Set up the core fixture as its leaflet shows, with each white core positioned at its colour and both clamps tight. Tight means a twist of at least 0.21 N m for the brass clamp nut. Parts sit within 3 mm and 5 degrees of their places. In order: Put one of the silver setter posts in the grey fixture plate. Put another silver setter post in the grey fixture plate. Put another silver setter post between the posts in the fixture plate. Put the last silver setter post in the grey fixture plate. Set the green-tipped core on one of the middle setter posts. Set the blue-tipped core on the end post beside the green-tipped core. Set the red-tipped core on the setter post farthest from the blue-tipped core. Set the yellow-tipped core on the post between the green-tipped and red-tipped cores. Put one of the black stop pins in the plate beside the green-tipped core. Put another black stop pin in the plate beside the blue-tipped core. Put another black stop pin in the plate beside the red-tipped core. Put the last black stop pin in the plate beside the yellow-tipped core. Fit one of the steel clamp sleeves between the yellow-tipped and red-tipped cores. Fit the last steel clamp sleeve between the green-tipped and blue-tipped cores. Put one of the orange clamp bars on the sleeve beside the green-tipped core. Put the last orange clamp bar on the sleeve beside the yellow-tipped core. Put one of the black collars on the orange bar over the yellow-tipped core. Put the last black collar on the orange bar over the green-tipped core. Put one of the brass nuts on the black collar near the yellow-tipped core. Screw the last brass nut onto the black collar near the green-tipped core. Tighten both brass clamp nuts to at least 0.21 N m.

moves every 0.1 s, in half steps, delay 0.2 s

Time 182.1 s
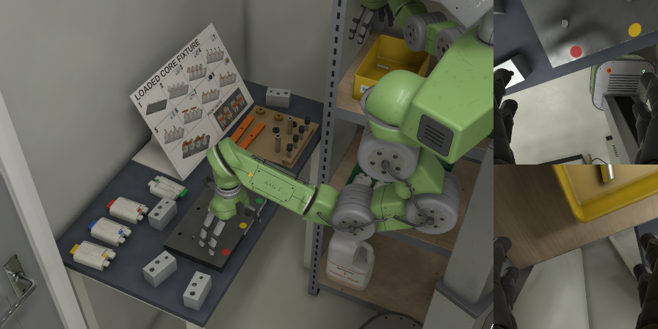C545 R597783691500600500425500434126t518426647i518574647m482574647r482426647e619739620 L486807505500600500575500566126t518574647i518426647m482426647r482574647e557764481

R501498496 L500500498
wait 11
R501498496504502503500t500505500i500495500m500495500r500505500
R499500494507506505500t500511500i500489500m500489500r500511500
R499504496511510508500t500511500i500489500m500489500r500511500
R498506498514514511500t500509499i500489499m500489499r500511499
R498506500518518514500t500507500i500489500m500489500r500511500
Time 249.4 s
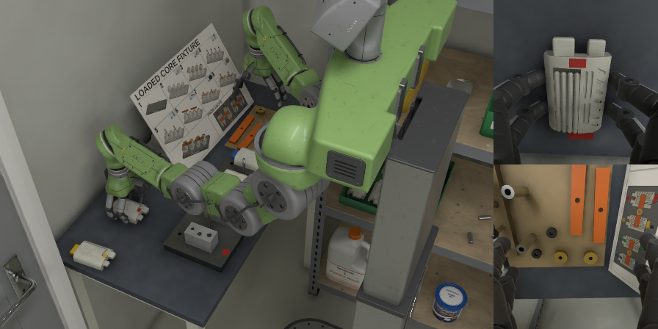C545 R507802635500600500411500545126t518426647i518574647m482574646r482426647e547759572 L412835551500600500458500409059t518538646i518463647m482463647r482538647e470762500

L519442487r500463488
L539430475t500474493
L565430457
L588440443498502498500e564530451
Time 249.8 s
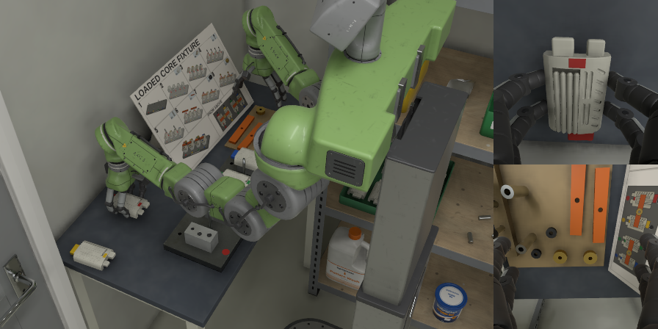C545 R506802635500600500411500545126t518426647i518574647m482574646r482426647e547759572 L415827550499600501458500409055t518536646i518464646m482464646r482536646e472762498

Re497510506 L598450435
L600454435498502498500
L600456435498502498500
L600456435
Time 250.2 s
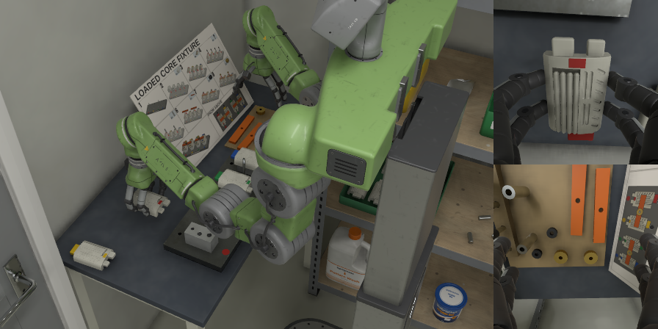C545 R507802635500600500411500545126t518426647i518574647m482574646r482426647e547759572 L433814538499600501457500410055t518536646i518464646m482464646r482536646e486768488

L599454437496502497500
L595458441
L583476447499502496500
L567502458
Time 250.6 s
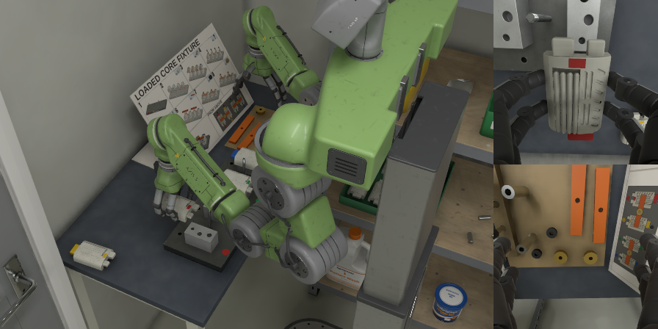C545 R507802635500600500411500545126t518426647i518574647m482574646r482426647e547760572 L453805526498600501455500410055t518536646i518464646m482464646r482536646e503767474

L544538472e533506466
L523562484
L510562492
L503546496
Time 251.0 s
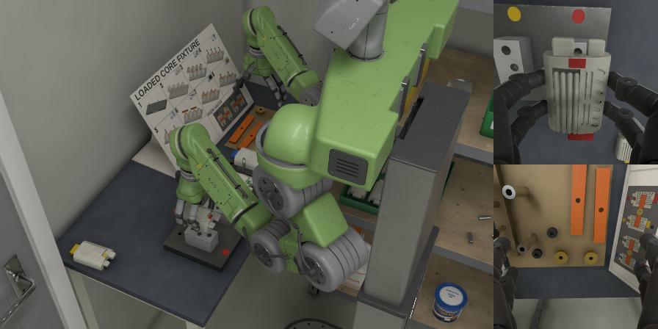C545 R507802635500600500411500545126t518426647i518574647m482574646r482426647e547760573 L466808518500600501455501411055t518536646i518464646m482464646r482536646e514766463

L502524498
hold
L503498496
hold
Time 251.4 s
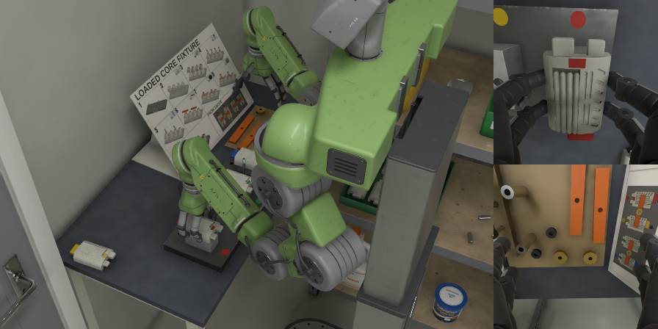C545 R506802635500600500411500545126t518426647i518574647m482574646r482426647e547760572 L466816518500600500455501411055t518536646i518464646m482464646r482536646e515771461

hold
L500504498
L501508496498500500500
L501508496
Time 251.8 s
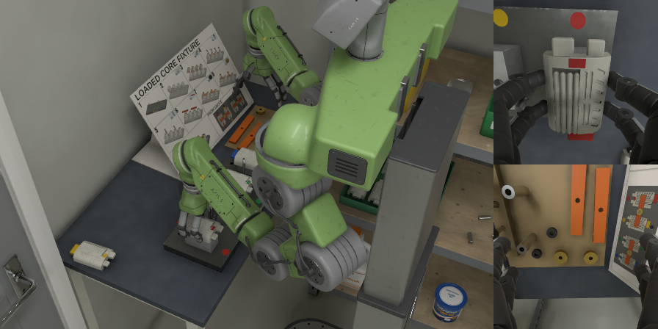C545 R507802635500600500411500545126t518426647i518574647m482574646r482426647e547760572 L466816518500600501455501411055t518536646i518464646m482464646r482536646e516771461

L500508498
L500508498
L502510498
L502510498
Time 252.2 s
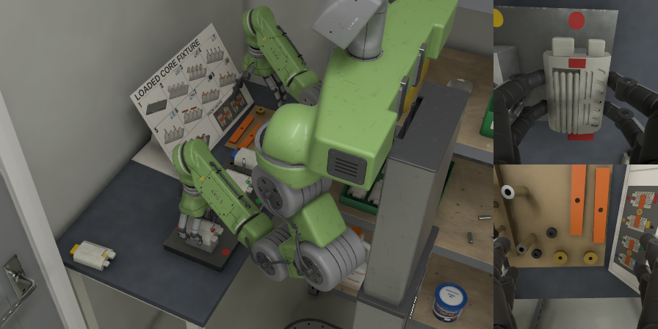C545 R507802635500600500411500545126t518426647i518574647m482574646r482426647e547760572 L466819518500600499455500411055t518536646i518464646m482464646r482536646e515772461

L500508498
L500508498
L500508498
hold
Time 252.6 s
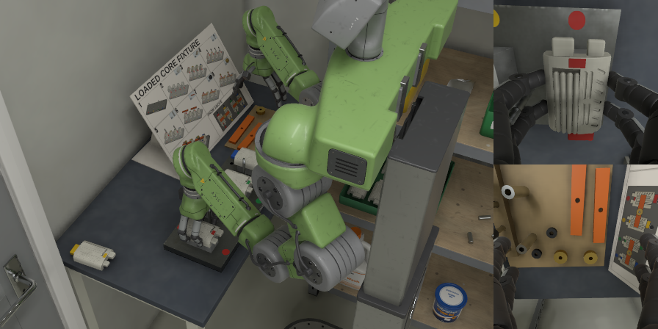C545 R507802635500600500411500545126t518426647i518574647m482574646r482426647e547760572 L466821518500600500455500411055t518536646i518464646m482464646r482536646e516773461

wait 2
Lt500480495i500529492m500529492r500472492
Lt500493499i500510499m500510499r500490499
Lt500501500i500499500m500499500r500501500
Lt500501500i500499500m500499500r500501500
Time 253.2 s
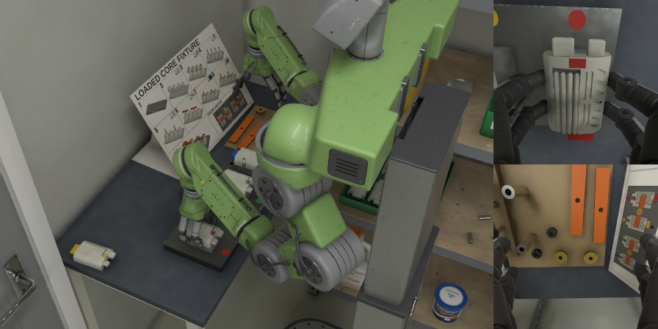C545 R507802635500600500411500545126t518426647i518574647m482574646r482426647e547760573 L466821518500600500455500411055t518536646i518465646m482465646r482536646e516773461

Lt500501500i500499500m500499500r500501500
L502496498t500502500i500498500m500498500r500502500
L503480496t500505500i500495500m500494500r500505500
L501460496t500511500i500489500m500489500r500510500
L498434498t500508500i500491500m500491500r500508500
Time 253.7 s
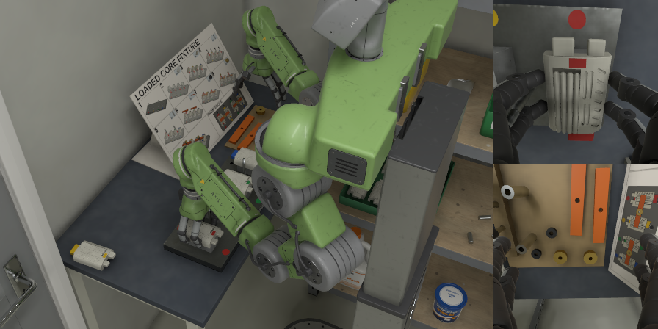C545 R506802635500600500411500545126t518426647i518574647m482574646r482426647e547760573 L466821518500600500455500411062t518539646i518461646m482461646r482539646e516773461

Re500502500 L494416499m500495500e487462514
L474426495
L446454494500498500500
L416490490
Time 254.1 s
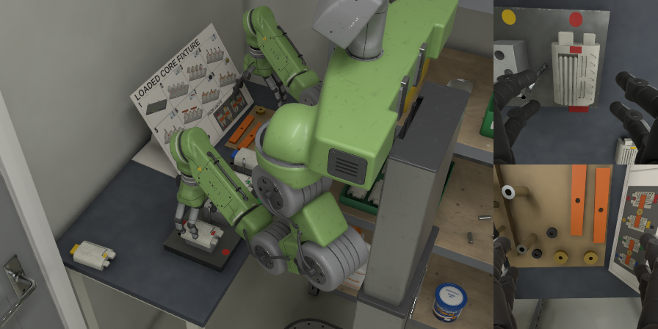C545 R507802635500600500411500545126t518426647i518574647m482574646r482426647e547760572 L465809518500600500455500411080t518548646i518452646m482452647r482547646e514767462

L394518488500496500500
L382534488
L376538487500496502500
L376540487501496504500
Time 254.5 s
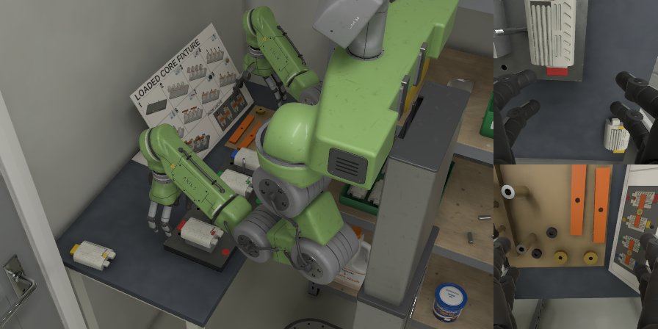C545 R507802635500600500411500545126t518426647i518574647m482574646r482426647e547760573 L446806516501600500457500410080t518548646i518452646m482452647r482548646e505765469

L377540485501496504500
L375538484501496504500
L376538487501496504500
L386538489501496504500
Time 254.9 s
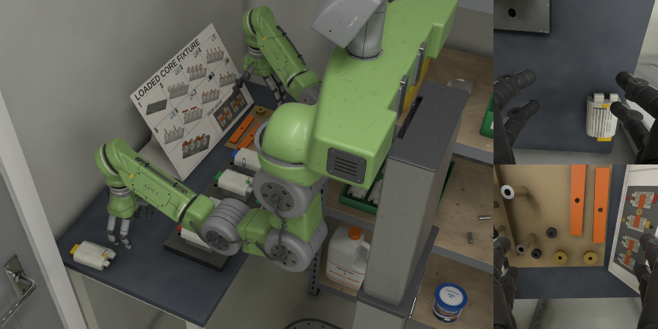C545 R507802635500600500411500545126t518426647i518574647m482574646r482426647e547760572 L420815513502600500459500409080t518548646i518452646m482452647r482548646e487767476

L400538489501496504500
L432536491
L466532496
L490520498
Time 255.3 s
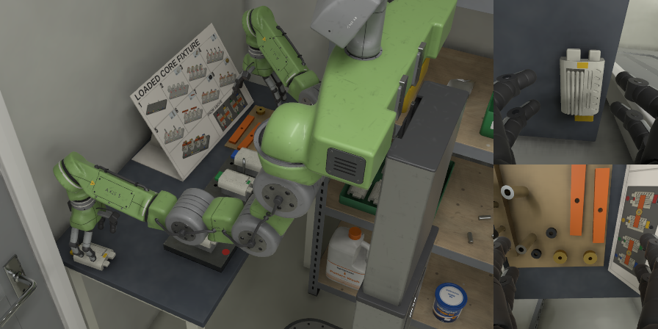C545 R506802635500600500411500545126t518426647i518574647m482574646r482426647e547760572 L397823511502600500462501407080t518548646i518452646m482452647r482548646e468763480

hold
L502500498
hold
L500504500t500496500i500503500m500503500r500497500
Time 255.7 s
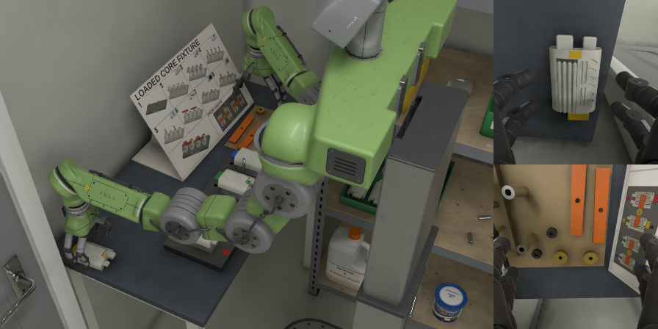C545 R507802635500600500411500545126t518426647i518574647m482574646r482426647e547760572 L394827511501600500462500407080t518548646i518452646m482452647r482548646e465763480

L502520500t500493500i500506500m500505500r500495500
L502538502m500505500r500495500
L504540501500502502500t500495500i500506500m500505500r500495500
L502528500t500495500i500505500m500505500r500495500
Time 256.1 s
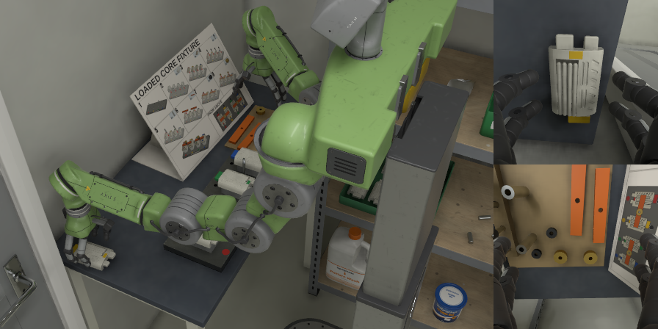C545 R506802635500600500411500545126t518426647i518574647m482574646r482426647e547760572 L394830511500600500462500407072t518543646i518456646m482455647r482545646e465764480

L502516498i500505500m500505500r500495500
L502506498t500495500i500505500m500505500r500495500
Lt500500501i500505500m500505500r500495500
Lt500501500i500500501m500505500r500495500
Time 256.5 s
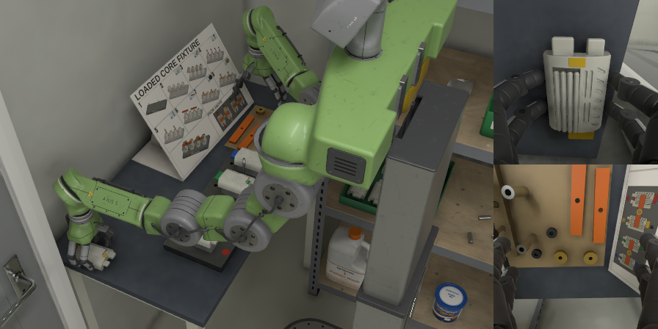C545 R507802635500600500411500545126t518426647i518574647m482574646r482426647e547760572 L394835512500600500461500408061t518538646i518461646m482461647r482539646e465765481

Lt500499500i500501500m500501500r500499500
Lt500488498i500516498m500515498r500485498
Lt500478495i500530492m500529492r500470492
L502496498t500473492i500538487m500538487r500461487
L504484499
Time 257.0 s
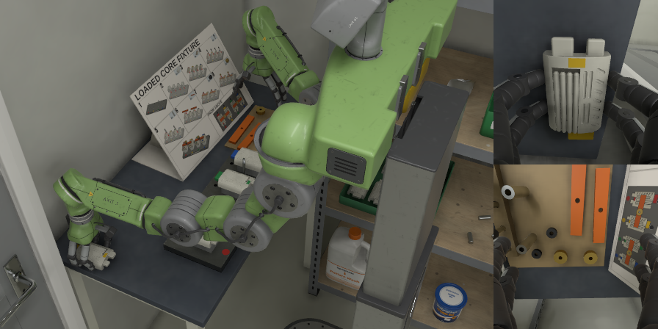C545 R507802635500600500411500545126t518426647i518574647m482574646r482426647e547760572 L394835512500600500461500408057t518537646i518463647m482463647r482537647e465765481

L510470502r500463488
L535458511i500537488
L563452520
L592450528500502500500
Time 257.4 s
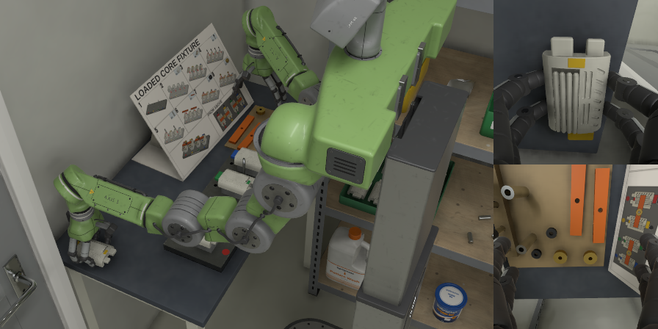C545 R506802635500600500411500545126t518426647i518574647m482574646r482426647e547760572 L396832512499600500461500408055t518535646i518464646m482464646r482536646e466765480

L608450533500504498500
L613452536
L613452538498502498500
L613452538498504498500
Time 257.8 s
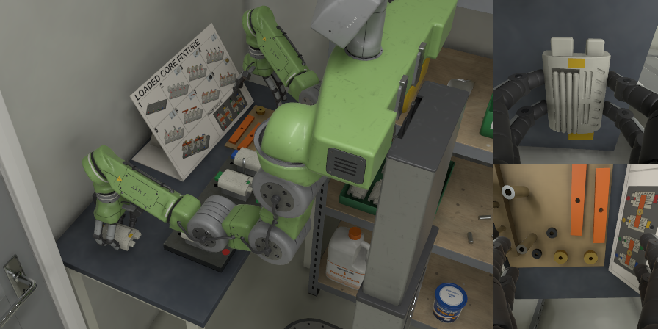C545 R507802635500600500411500545126t518426647i518574647m482574646r482426647e547760572 L415821519498600501460500408055t518535646i518464646m482464646r482536646e480769479

L613452538
L615450538501504496500
L615450538
L613452536499502496500
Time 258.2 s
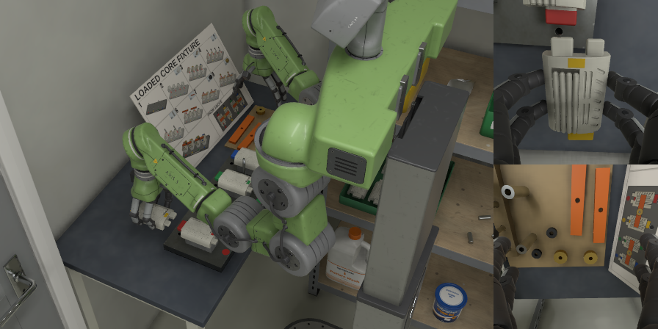C545 R507802635500600500411500545126t518426647i518574647m482574646r482426647e547760572 L439811527498600500458499409055t518535646i518464646m482464646r482536646e495768477

L613452536498502498500
L607458535498504498500e533482500
L600468531e524496504
L579496525501502496500e518506501
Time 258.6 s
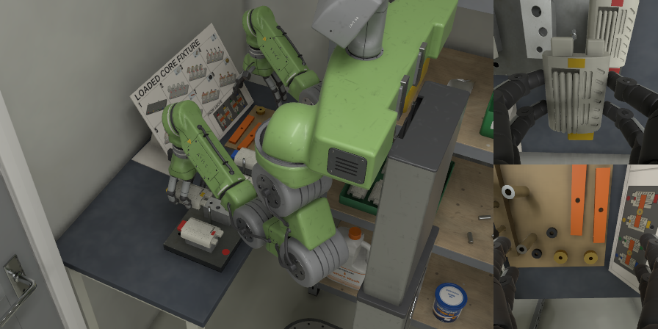C545 R507802635500600500411500545126t518426647i518574647m482574646r482426647e547760572 L462801535498600500456499410055t518535646i518464646m482464646r482536646e505762475

Re500490500 L555528519
L531564508
L514580503e508536491
Re500498500 L504572499e506532491
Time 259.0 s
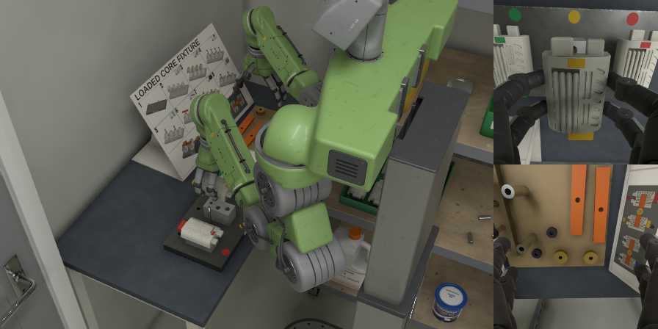C545 R507802635500600500411500545126t518426647i518574647m482574646r482426647e547760572 L477803540499600500455500411055t518535646i518464646m482464646r482536646e510763475

L501550496
L501524496
hold
hold
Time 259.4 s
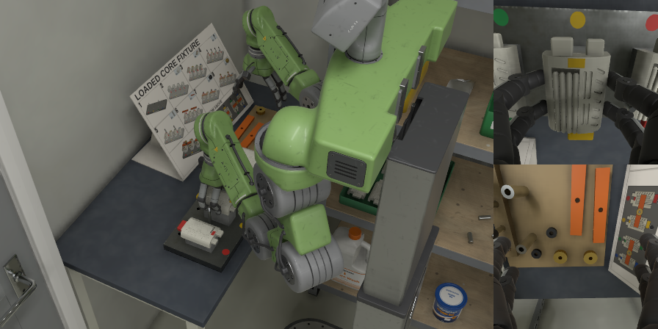C545 R507802635500600500411500545126t518426647i518574647m482574646r482426647e547759572 L477816540500600500455500411055t518535646i518464646m482464646r482536646e511770473

L501500496
L501504496500502500500
L499508496
L499510496
L500508498
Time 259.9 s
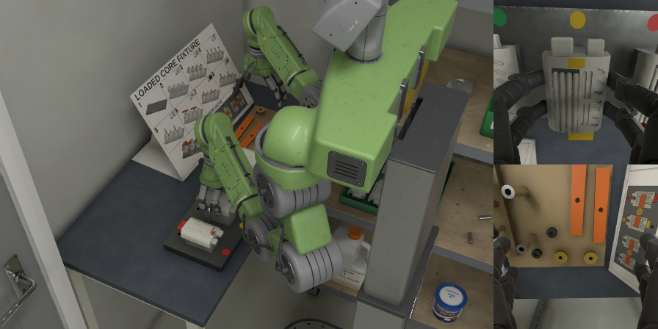C545 R507802635500600500411500545126t518426647i518574647m482574646r482426647e547759572 L477817540500600500455500411055t518535646i518464646m482464646r482536646e511771473

L502508498
L500508498
L500508498
L500508498
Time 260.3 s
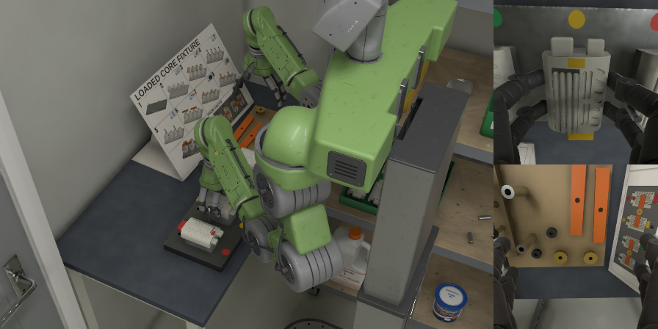C545 R507802635500600500411500545126t518426647i518574647m482574646r482426647e547759572 L477819540500600500454500411055t518535646i518464646m482464646r482536646e511772472

L503508496
L501508496
hold
hold
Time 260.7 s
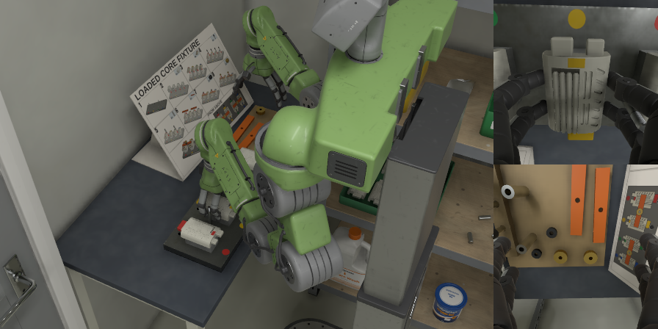C545 R507802635500600500411500545126t518426647i518574647m482574646r482426647e547759572 L477821540500600500454500411055t518535646i518464646m482464646r482536646e511773472

hold
R500498492500486500500t500503500i500498500m500496501r500503500 Lt500481495i500529492m500529492r500472492
R501496484500468500500t500509500i500492500m500490501r500508500 Lt500493499i500510499m500510499r500490499
R501494476500446500500t500512500i500489500m500487501r500512500 L500504498t500501500i500499500m500499500r500500501
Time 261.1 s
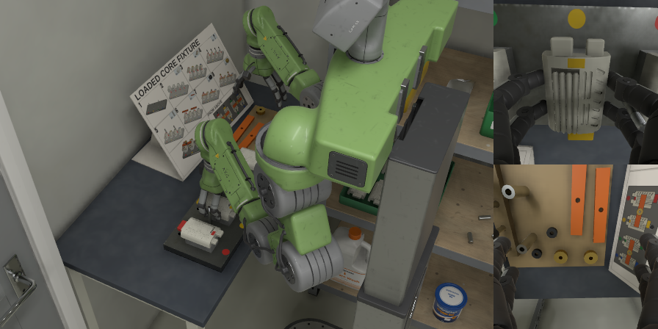C545 R507802635500600500411500545126t518426647i518574647m482574646r482426647e547759572 L477821540500600500454500411055t518535646i518464646m482464646r482536646e511773472

R502492468500428500500t500511500i500490500m500489500r500511500 Lt500501500i500499500m500499500r500501500
R501492462500412500500t500508499i500490499m500490499r500511499 L501502496t500501500i500498500m500498500r500501500
R502492458500404500500t500505499i500490499m500490499r500511499 L501498496t500502500i500498500m500498500r500501500
R504490458500402500500t500505500i500490500m500490500r500511500 L503486496t500505500i500495500m500495500r500505500
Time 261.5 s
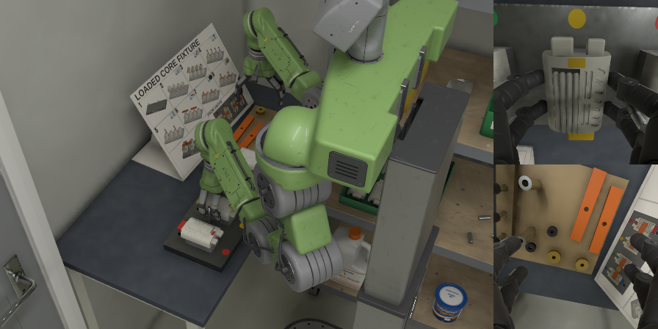C545 R507801631500600500401500511109t518438647i518563647m482561647r482438647e548757569 L477821540500600500454500411060t519538646i518462646m482462646r482538647e511773472

R504490458500402500500t500506500i500488500m500488500r500513500 L502468498t500510500i500490500m500490500r500510500
R504490458500400500500t500508500i500488500m500488500r500513500 L501444496i500492500m500492500
R504492458500400500500t500508500i500489500m500488500r500512500 L497430493
R502494458498400498500t500508500i500488500m500488500r500512500 L489436484
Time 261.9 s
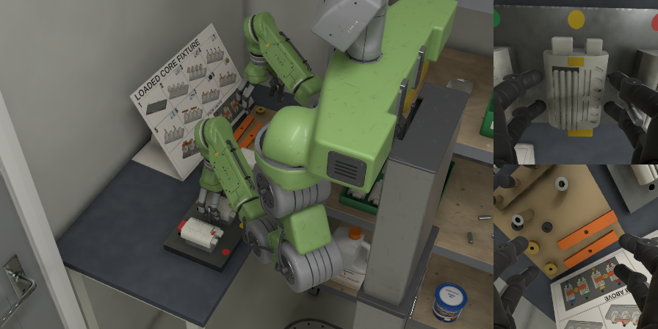C545 R507800624500600500413500451092t518444646i518552647m482551647r482450646e551758562 L477820540500600500454500411066t519541646i518459646m482459646r482540647e511772472

R502498458498402498500t500508500i500488500m500488500r500512500 L482452476
R502506460500404500500t500509500i500488500m500488500r500511500 L477476471
R503518462500410500500t500510500i500495500m500495500r500505500 L477496471
R504542470500430500500t500512500i500495500m500495500r500504500 L484512477
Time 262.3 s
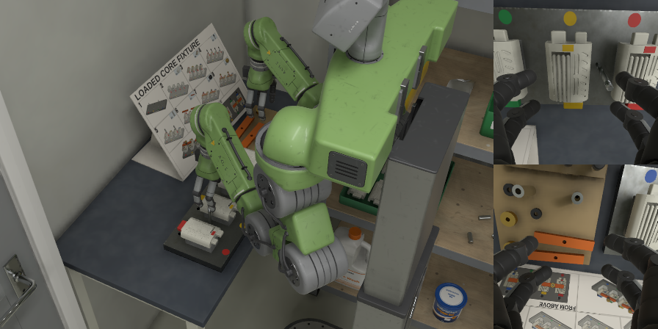C545 R508799614500600500475500403064t518456646i518536647m482535647r482467647e554760557 L475806538500600500454500411080t519548646i518452646m482452646r482548647e511765472

R502562478500452500500t500512500i500496500 L491520484
R502564488500476500500t500502500i500493499m500493499r500507499 L497516493
R503550496t500509498i500481495m500482495r500517495
R502528500t500501500i500499500m500499500r500501500 L502500498
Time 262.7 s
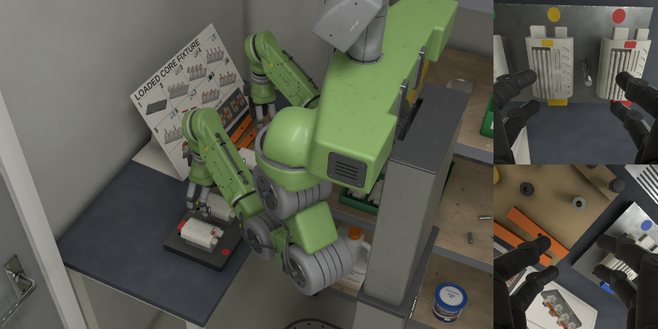C545 R508807608500600500527500404043t518470646i518528647m482527647r482473647e558764552 L471808533500600500454500411080t519548646i518452646m482452646r482548647e511766470

Rt500509498i500493498m500494498r500506498
Rt500499501i500509502m500510502r500491502
Rr500493502
Rm500507502 L500498498
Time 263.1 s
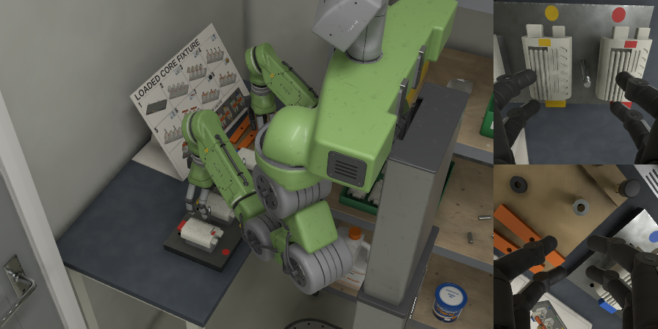C545 R508814608500600500530500405029t518475646i518520645m482519645r482481645e558768552 L471808533500600500454500411080t519548646i518452646m482452646r482548647e511767470

R500488498e500492502 L500490500e500494502
R500472498e500480502 L500472500e499480504
R500462498e497472504 L502462498e500468502
R502462498e498470502 L503464496e500466500
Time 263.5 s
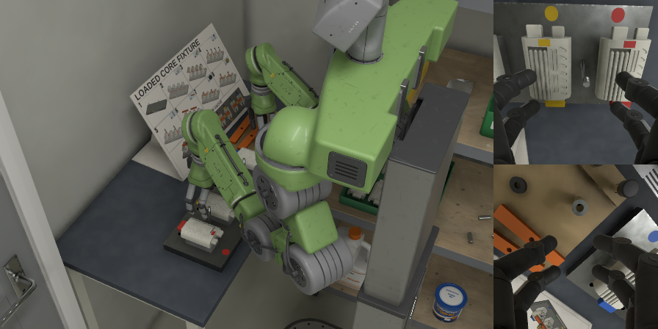C545 R508813608500600500530500405036t518474646i518526646m482526647r482474647e558768552 L471808533500600500454500411080t519548646i518452646m482452646r482548647e511766470

R502468498e500470502 L503470496e500470500
R502470498e500470502 L500470498e500472502
R500472498e500470502 L500470498e498472502
R500480498e502476500 L500480498e500478500
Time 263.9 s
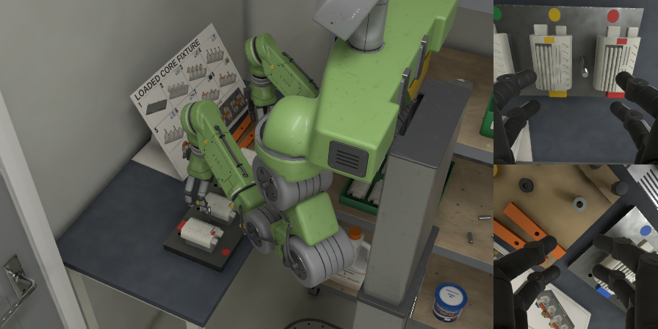C545 R508806608500600500530500405036t518474646i518526646m482526647r482474647e558762552 L471800533500600500454500411080t519548646i518452646m482452646r482548647e511759470

Re502486498 Le502488500
L502500498
hold
hold
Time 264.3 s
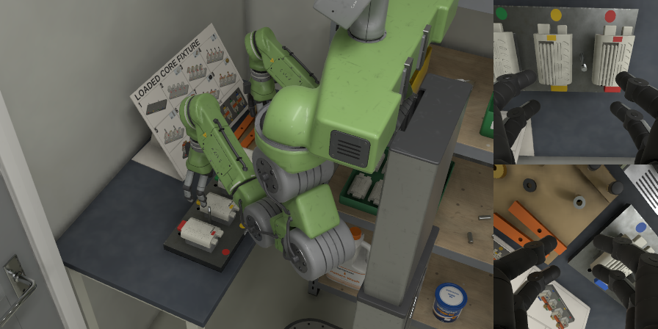C545 R508802608500600500530500405036t518474646i518526646m482526647r482474647e558757552 L471796533500600500454500411080t519548646i518452646m482452646r482548647e511755470

hold
B494501500
B481502501
B466502502
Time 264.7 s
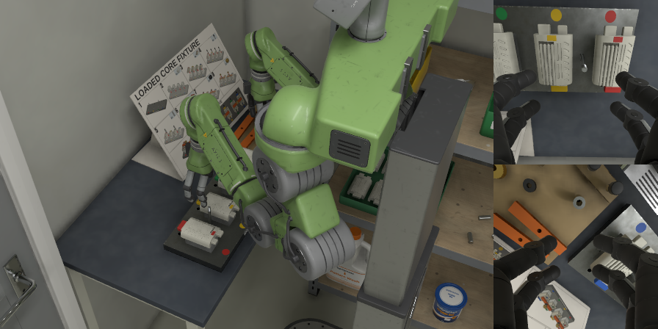C545 R508802608500600500530500405036t518474646i518526646m482526647r482474647e558757552 L471796533500600500454500411080t519548646i518452646m482452646r482548647e511755470

B458503503
B460503503
B470502502
hold
